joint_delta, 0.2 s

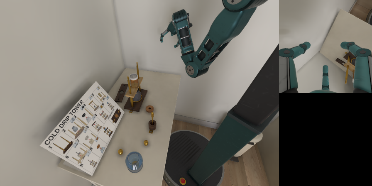R joints 8 11 135 -33 -88 -141, 488 -134 1092, 45 -15 -88, -45 82 -37, 95, tips 0 -56 153, 49 28 153, -48 28 152. Torso joints 768. Base. Camera -129 544 1474, 61 -38 -70, -59 -81 -7

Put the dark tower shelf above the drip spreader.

R499499502499499500501t500500500i500500500m500500500 B545503571
